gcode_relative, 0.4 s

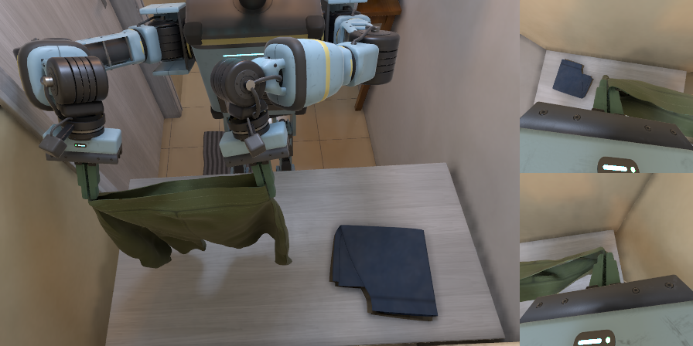R 537 -315 583, 53 -20 -83, 1 -97 24, 3. L 546 14 570, 53 20 -82, 0 -97 -23, 2. Base. Camera 814 7 1153, -46 -1 -89, 4 100 -3

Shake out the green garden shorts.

T1 G91 G1 X8.6 Y0.2 Z9.8 A0.0 B0.0 C0.0 S4.3
T2 G91 G1 X9.7 Y-0.2 Z9.0 A0.1 B0.1 C0.1 S0.0
